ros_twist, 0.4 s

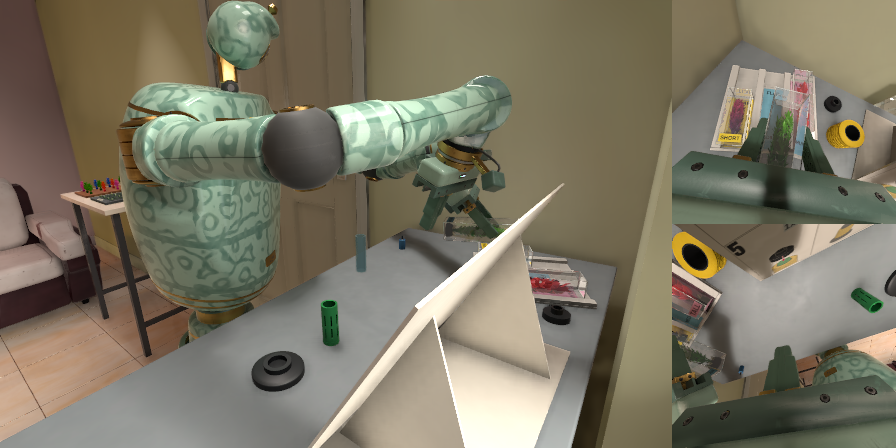R 523 -116 980, -31 24 -92, -62 -78 1, 0. L 659 39 920, 65 -13 -75, -20 -98 -1, 43. Base. Camera 510 -761 1178, -23 93 -30, 97 22 -4

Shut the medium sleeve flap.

right_twist: {linear: {x: 0.000, y: 0.000, z: 0.000}, angular: {x: 0.00, y: 0.00, z: 0.00}}
right_gripper: {position: 0.001}
left_twist: {linear: {x: 0.166, y: 0.038, z: -0.076}, angular: {x: 0.02, y: 0.11, z: 0.27}}
left_gripper: {position: 0.034}
cmd_vel: {linear: {x: 0.000, y: 0.000}, angular: {z: 0.000}}
